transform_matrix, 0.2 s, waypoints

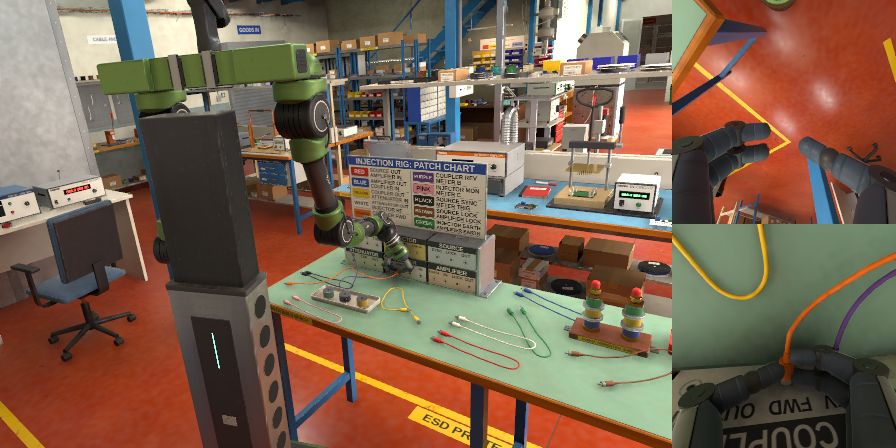R 551 -356 30, 23 5 -97, 22 97 10, 4, tips 0 -8 126, 12 13 130, -12 13 131. L 373 319 110, 25 12 -96, -43 90 1, 26, tips 0 22 129, 12 -21 131, -12 -21 131. Base. Camera -1085 -720 838, 89 33 -33, 32 -94 -9
right matrix: -0.948 0.217 0.230 0.551 0.235 0.971 0.049 -0.356 -0.213 0.101 -0.972 0.030; gripper: 0.004; thumb: 0.000 -0.008 0.126; index: 0.012 0.013 0.130; middle: -0.012 0.013 0.131
left matrix: -0.871 -0.426 0.246 0.373 -0.408 0.905 0.122 0.319 -0.274 0.006 -0.962 0.110; gripper: 0.026; thumb: 0.000 0.022 0.129; index: 0.012 -0.021 0.131; middle: -0.012 -0.021 0.131
base: 0.000 0.000 0.000

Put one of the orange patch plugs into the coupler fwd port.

right matrix: -0.948 0.218 0.233 0.550 0.235 0.971 0.047 -0.355 -0.216 0.099 -0.971 0.030; gripper: 0.005; thumb: 0.000 -0.017 0.128; index: 0.012 0.018 0.129; middle: -0.012 0.017 0.129
left matrix: -0.868 -0.431 0.247 0.372 -0.414 0.902 0.121 0.320 -0.275 0.003 -0.961 0.110; gripper: 0.027
